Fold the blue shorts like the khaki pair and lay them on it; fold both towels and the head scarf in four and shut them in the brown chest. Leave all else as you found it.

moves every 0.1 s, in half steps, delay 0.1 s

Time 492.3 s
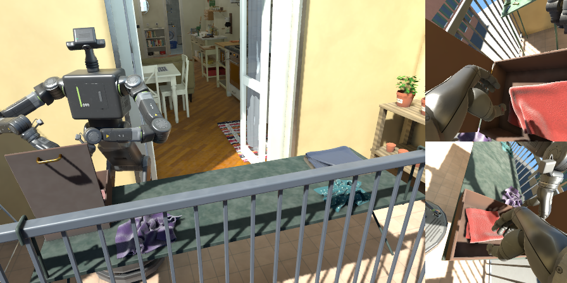C525 R306666565500600499598500482029t515525624i521569625m504569625r488569622l472571609e220631613 L345678530500600500561500579035t515478624i521428625m504428625r487428621l473426609e429642586

R471488504500520500500 L508514502498468499500
R472488502500520500500 L508518502498468499500
R474488503500518500500 L509518500500466500500e489514504
R472490502500518500500 L509520500500466500500
R476490504500518500500 L509520500500466500500
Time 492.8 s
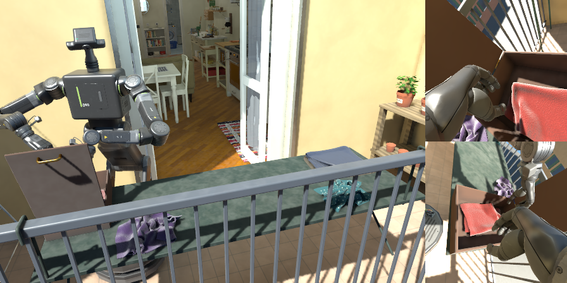C525 R299664565500600500594500466029t515525624i521569625m504569625r488569622l472571609e215628620 L347682530500600500536500593035t515478624i521428625m504428625r487428621l473426609e427646588

R476490504500520500500 L508520502500466500500
R477492502500518500500 L508520502500466500500
R474492503500516500500 L508524502501468498500
R472490502501516503500 L508526502501468498500
R472490502499516502500 L511530501498466499500
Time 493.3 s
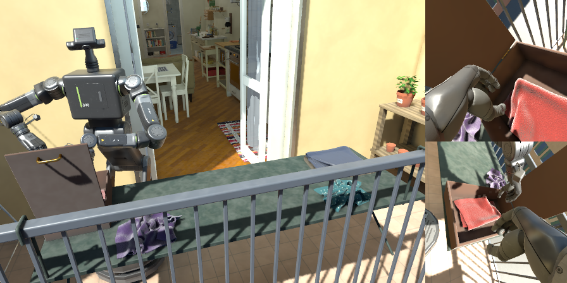C525 R292662566500600500588500452029t515525624i521569625m504569625r488569622l472571609e211625625 L349688530500600501508499600035t515478624i521428625m504428625r487428621l473426609e422651589

R477490502500516500500 L510534503498466499500
R479492503500516500500 L511538501500466500500
R479492501500514500500 L508540502500468500500
R482494500500514500500 L509544500500466500500e474518507
R486496502500514500500 L506548501500468500500e472518506
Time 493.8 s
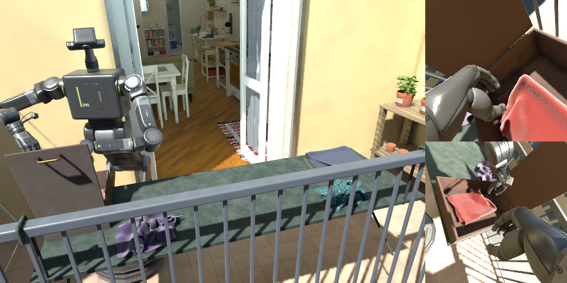C525 R286661565500600500580500441029t515525624i521569625m504569625r488569622l472571609e208623630 L351697530500600500480500598035t515478624i521428625m504428625r487428621l473426609e416657592

R492496503500512500500 L507556499500470500500e470518510
R498498504500510500500 L504558500500476500500e471520513
L502554501500484500500
L502540501498492499500
L502522501
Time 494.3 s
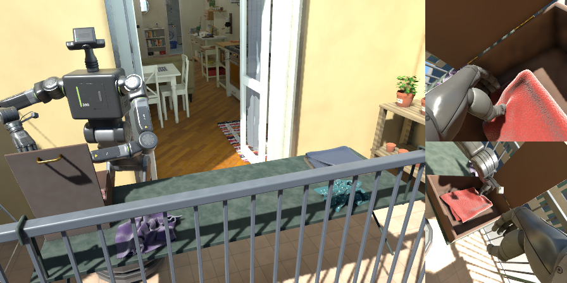C525 R284660566500600500575500434029t515525624i521569625m504569625r488569622l472571609e208622632 L352711529500600501460499592035t515478624i521428625m504428625r487428621l473426609e410661594

hold
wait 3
Lt500499500
R504496500
hold
hold
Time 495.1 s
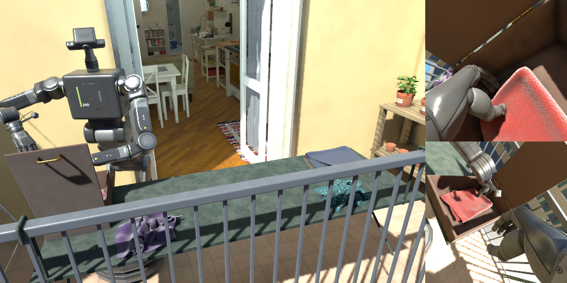C525 R284660565500600500575500434029t515525624i521569625m504569625r488569622l472571609e208622631 L352713530501600500459500591035t515478624i521428625m504428625r487428621l473426609e409662594

hold
L502500501t500497500i500502500m500502500r500503500l500502500
Lt500495500i500504500m500505500r500505500l500504500
Li500504500l500504500
Lt500496500i500504500m500505500r500505500l500505500
Lt500496500i500504500m500505500r500505500l500505500
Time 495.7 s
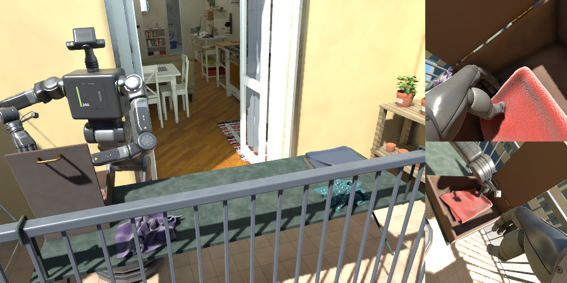C525 R284660565500600500575500434029t515525624i521569625m504569625r488569622l472571609e208622631 L352713529501600500459500591025t515473624i521432625m504433625r487433621l472430609e409662595

Lt500496500i500504500r500505500l500505500
Lt500496500i500504500m500505500r500505500l500506500
Lt500496500i500504500m500505500r500505500l500506500
Lt500496500i500504500m500505500r500505500l500506500
Lt500496500i500505500m500505500r500505500l500506500
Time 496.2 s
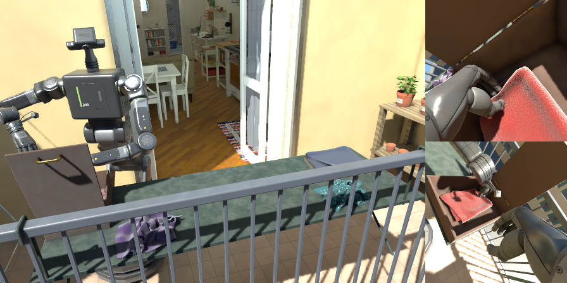C525 R284660565500600500575500434029t515525624i521569625m504569625r488569622l472571609e208622631 L352713529501600500459500591013t515468624i521438625m504440625r487441622l472439610e409662595

Lt500495500i500505500m500505500r500505500l500506500
Lt500495500i500505500m500505500r500505500l500506500
Lt500495500i500505500m500505500r500505500l501506500
Lt500495500i500505500m500505500r500505500l501506500
Lt499494500i500506500m500506500r500506500
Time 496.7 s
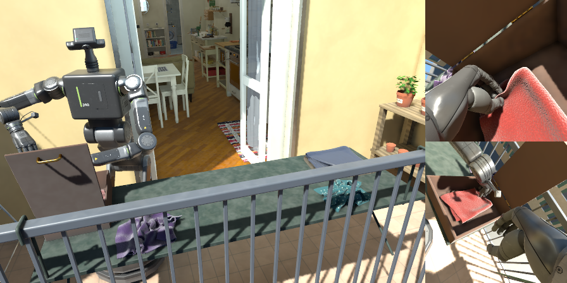C525 R284660565500600500575500434029t515525624i521569625m504569625r488569622l472571609e208622631 L352713529501600500459500591004t516464625i521444626m504446626r487448622l472448610e409662595

Lt499492499i500507499m500507499
Lt499496499i499509498
Lt500490497i499507498m500504498
Lt501483495i499510497m500506497
Lt502475491i499512495m501507496
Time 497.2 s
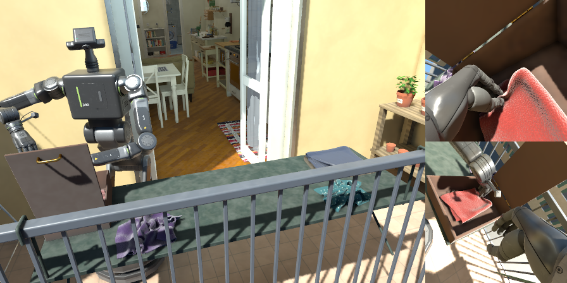C525 R284660565500600500575500434029t515525624i521569625m504569625r488569622l472571609e208622631 L352713529501600500459500591002t515465626i521447626m504449627r487453622l473451610e409662594

L502500501t502474491i499512495
hold
hold
L502500501m500508496
L504502502
hold
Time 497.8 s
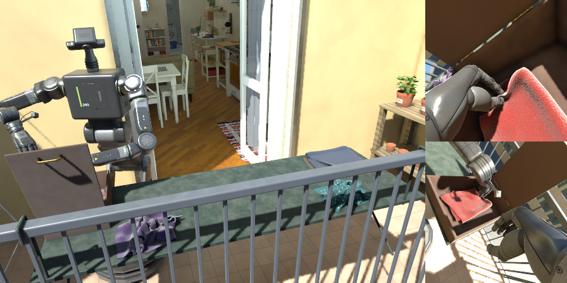C525 R284660565500600500575500434029t515525624i521569625m504569625r488569622l472571609e208622631 L352713529501600500459500591001t516463626i523446627m504448627r487453622l473451610e409662595

hold
L502500501
L503502499
hold
L502502501
hold
L502502501
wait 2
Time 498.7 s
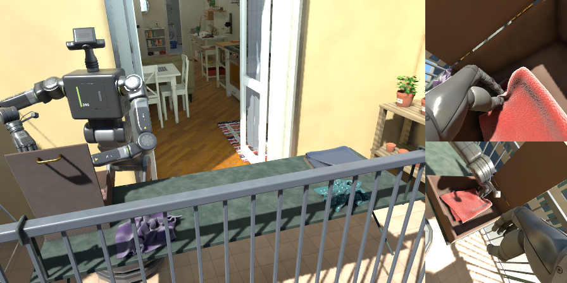C525 R284660566500600500575500434029t515525624i521569625m504569625r488569622l472571609e208622631 L352714529501600500459500591000t515463626i523446626m503448627r487453622l473451610e409662595

hold
L503500499
L504496496
L506494492
L507494490
L505494489
L505492489
